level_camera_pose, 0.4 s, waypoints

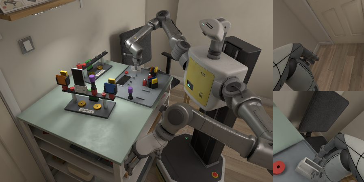R -2 818 1390, 0 100 0, 11 0 99, 15, tips 16 34 134, 26 65 136, 7 67 135, -11 43 71. L 27 639 415, 0 100 0, 93 0 38, 104, tips 9 10 133, 25 -112 135, 6 -113 135, -11 -113 131. Base. Camera 872, 0 61 79, 100 0 0
R499705597500600500511500599015t500500500i500500500m500500500r500500500 L507660354500600500593500538104t500500500i500500500m500500500r500500500 B500500500

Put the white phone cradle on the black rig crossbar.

R499705597500600500511500599000t500507498i500494499m500495499
